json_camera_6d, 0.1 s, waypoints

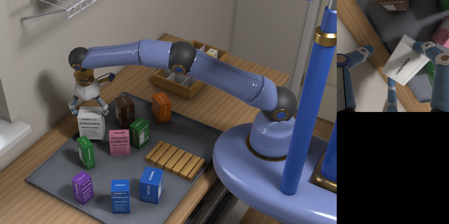R -269 -18 1761, 1 58 82, -6 81 -58, 85, tips 0 -47 147, 46 22 147, -47 23 147. Base. Camera 1273, 1 -76 -65
{"arm": {"position": [-0.269, -0.018, 1.761], "rotation": [0.998, 0.046, -0.040, -0.061, 0.814, -0.578], "gripper": 0.085, "thumb": [0.000, -0.047, 0.147], "index": [0.046, 0.022, 0.147], "middle": [-0.047, 0.023, 0.147]}, "base": [0.000, 0.000, 0.000]}

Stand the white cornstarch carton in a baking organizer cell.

{"arm": {"position": [-0.269, -0.021, 1.759], "rotation": [0.998, 0.045, -0.041, -0.061, 0.813, -0.579], "gripper": 0.070, "thumb": [0.000, -0.048, 0.147], "index": [0.034, 0.019, 0.146], "middle": [-0.034, 0.020, 0.146]}, "base": [0.000, 0.001, 0.000]}
